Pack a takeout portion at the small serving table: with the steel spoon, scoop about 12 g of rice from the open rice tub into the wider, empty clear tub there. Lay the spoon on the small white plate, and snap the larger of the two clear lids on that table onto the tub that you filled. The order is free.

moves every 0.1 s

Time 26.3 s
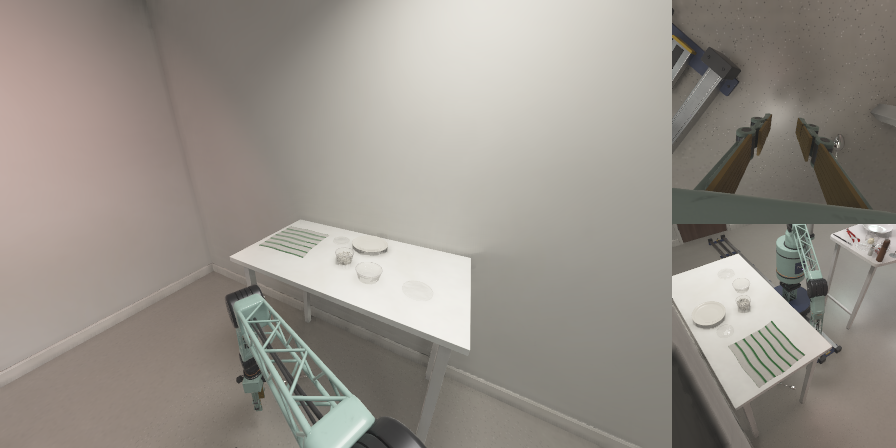C523 R395843438501600498491502600050e418646407

R500522500e500521501
R500522500e500521501
R500518500e500517501
R500512501e500512501
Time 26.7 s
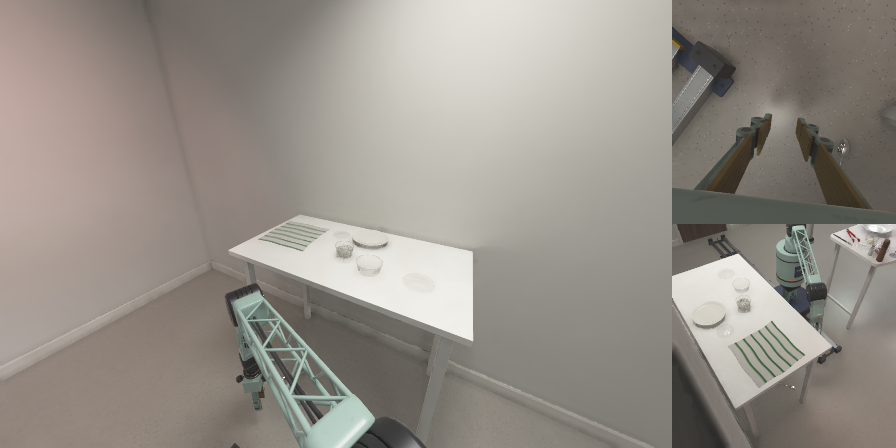C523 R395841438501600499491502600050e418645407

R500507501e500507501
hold
hold
hold
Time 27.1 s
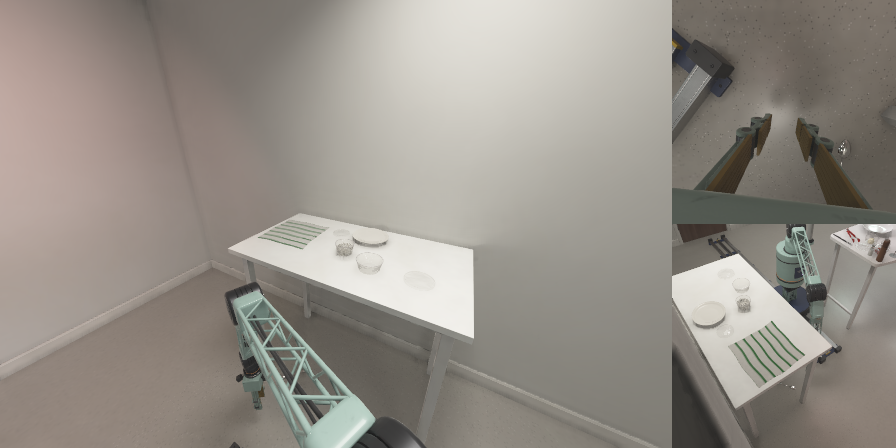C523 R395840438501600499491501600050e418644408

R500501499500501500500
hold
B503500500
B512500500
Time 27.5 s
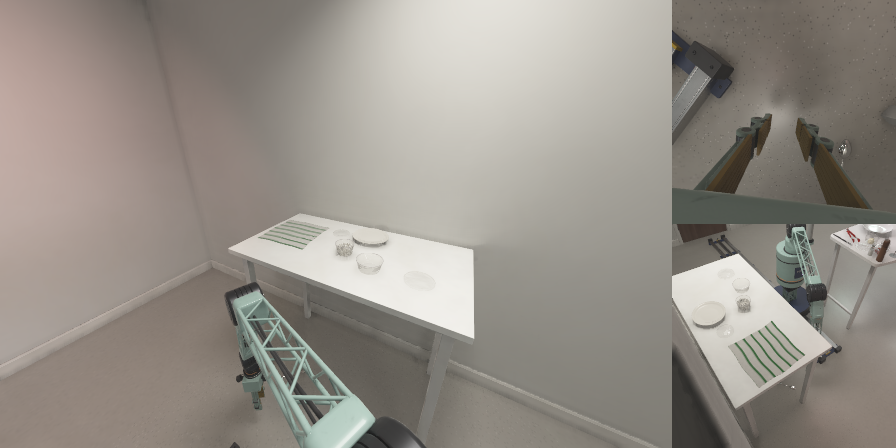C523 R395840438501600499492501600050e418645407

B524500500
B531500500
B526500500
hold
